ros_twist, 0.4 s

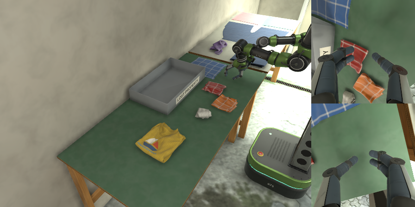R 469 -4 69, 31 -6 -95, -23 -97 -2, 26, tips 0 -21 145, 12 22 146, -12 23 146. L 489 164 93, 42 0 -91, -88 -24 -41, 42, tips 0 30 145, 12 -29 147, -12 -29 146. Base. Camera 31 1598 1004, 48 -61 -62, -80 -59 -4

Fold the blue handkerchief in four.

right_twist: {linear: {x: 0.000, y: -0.001, z: -0.018}, angular: {x: 0.00, y: 0.00, z: 0.00}}
right_gripper: {position: 0.030}
right_thumb: {thumb_x: 0.000, thumb_y: -0.009, thumb_z: 0.003}
right_index: {index_x: 0.000, index_y: 0.002, index_z: 0.002}
right_middle: {middle_x: 0.000, middle_y: 0.003, middle_z: 0.001}
left_twist: {linear: {x: 0.000, y: -0.001, z: -0.019}, angular: {x: 0.00, y: 0.00, z: 0.00}}
left_gripper: {position: 0.042}
left_thumb: {thumb_x: 0.000, thumb_y: 0.000, thumb_z: 0.000}
left_index: {index_x: 0.000, index_y: 0.000, index_z: 0.000}
left_middle: {middle_x: 0.000, middle_y: 0.000, middle_z: 0.000}
cmd_vel: {linear: {x: 0.000, y: 0.000}, angular: {z: 0.000}}
